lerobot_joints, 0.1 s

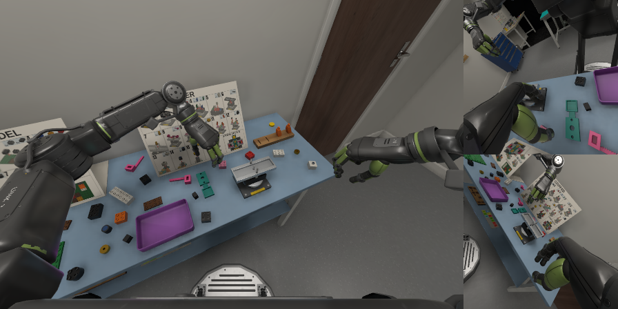R joints 55 97 -48 129 109 -58 -19, 343 -305 1041, 1 0 -100, 64 77 1, 18, tips 15 31 124, 24 63 125, 6 63 125, -10 40 66, -21 39 59. L joints 77 30 -75 78 114 -87 -77, 470 84 963, 0 0 -100, 55 84 0, 65, tips 15 -7 124, 24 -87 126, 6 -87 125, -10 -40 66, -21 -39 59. Torso joints 435. Base. Head 0 49. Camera 102 -6 1401, 66 0 -75, 0 -100 0
{"right_j1.pos": 55.2, "right_j2.pos": 96.9, "right_j3.pos": -47.6, "right_j4.pos": 129.0, "right_j5.pos": 109.0, "right_j6.pos": -57.7, "right_j7.pos": -19.3, "right_grip.pos": 18, "right_thumb_x.pos": 15.0, "right_thumb_y.pos": 30.5, "right_thumb_z.pos": 124.1, "right_index_x.pos": 23.5, "right_index_y.pos": 63.1, "right_index_z.pos": 125.3, "right_middle_x.pos": 6.1, "right_middle_y.pos": 63.1, "right_middle_z.pos": 125.3, "right_ring_x.pos": -9.7, "right_ring_y.pos": 40.3, "right_ring_z.pos": 66.1, "right_little_x.pos": -21.3, "right_little_y.pos": 39.0, "right_little_z.pos": 59.4, "left_j1.pos": 77.3, "left_j2.pos": 30.4, "left_j3.pos": -75.4, "left_j4.pos": 77.9, "left_j5.pos": 113.7, "left_j6.pos": -86.8, "left_j7.pos": -77.0, "left_grip.pos": 67, "left_thumb_x.pos": 15.2, "left_thumb_y.pos": -6.9, "left_thumb_z.pos": 124.4, "left_index_x.pos": 24.1, "left_index_y.pos": -86.6, "left_index_z.pos": 125.6, "left_middle_x.pos": 6.4, "left_middle_y.pos": -86.6, "left_middle_z.pos": 125.3, "left_ring_x.pos": -9.8, "left_ring_y.pos": -40.3, "left_ring_z.pos": 65.7, "left_little_x.pos": -21.1, "left_little_y.pos": -39.0, "left_little_z.pos": 59.3, "t1.pos": 435.0, "forward.pos": 0.0, "left.pos": 0.0, "turn_left.pos": 0.0, "pan.pos": 0.0, "tilt.pos": 48.7}

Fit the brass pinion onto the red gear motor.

{"right_j1.pos": 55.2, "right_j2.pos": 97.3, "right_j3.pos": -47.8, "right_j4.pos": 129.0, "right_j5.pos": 109.4, "right_j6.pos": -57.5, "right_j7.pos": -19.9, "right_grip.pos": 18, "right_thumb_x.pos": 15.0, "right_thumb_y.pos": 30.3, "right_thumb_z.pos": 124.9, "right_index_x.pos": 23.5, "right_index_y.pos": 62.5, "right_index_z.pos": 125.5, "right_middle_x.pos": 6.1, "right_middle_y.pos": 63.3, "right_middle_z.pos": 125.3, "right_ring_x.pos": -9.7, "right_ring_y.pos": 40.4, "right_ring_z.pos": 66.1, "right_little_x.pos": -20.7, "right_little_y.pos": 39.1, "right_little_z.pos": 58.9, "left_j1.pos": 77.3, "left_j2.pos": 30.3, "left_j3.pos": -75.4, "left_j4.pos": 78.1, "left_j5.pos": 113.6, "left_j6.pos": -86.6, "left_j7.pos": -76.8, "left_grip.pos": 67, "left_thumb_x.pos": 15.2, "left_thumb_y.pos": -6.9, "left_thumb_z.pos": 124.4, "left_index_x.pos": 24.1, "left_index_y.pos": -86.5, "left_index_z.pos": 125.6, "left_middle_x.pos": 6.4, "left_middle_y.pos": -86.4, "left_middle_z.pos": 125.3, "left_ring_x.pos": -9.9, "left_ring_y.pos": -40.4, "left_ring_z.pos": 65.7, "left_little_x.pos": -20.9, "left_little_y.pos": -38.9, "left_little_z.pos": 59.2, "t1.pos": 435.0, "forward.pos": -10.1, "left.pos": 24.3, "turn_left.pos": 5.7, "pan.pos": -0.1, "tilt.pos": 48.7}
